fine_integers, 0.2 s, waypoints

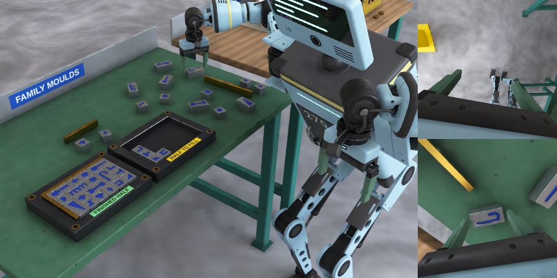R 117 -711 42, 0 0 -100, 98 -22 0, 83. L 443 316 275, 0 0 -100, 0 -100 0, 110. Base. Camera 1199 830 997, -49 -66 -57, -80 60 0
11675,-71069,4177,24488,19666,-21,8342,44317,31554,27516,-31413,-28,-45,11000,0,0,0

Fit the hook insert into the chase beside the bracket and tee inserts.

11674,-71068,3577,24482,19660,-15,4342,44316,31564,27510,-31414,-28,-43,11000,-1,-6,3
